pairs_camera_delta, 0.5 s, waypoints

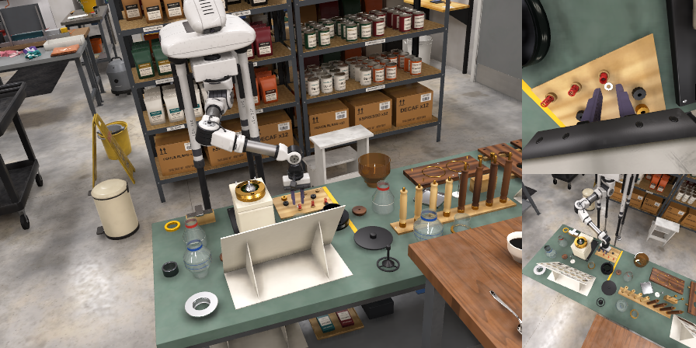R 160 115 1997, 11 86 49, -99 12 1, 25. Base. Camera 1117, -12 -87 -48

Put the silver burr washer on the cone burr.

position x=+3 y=+18 z=+9
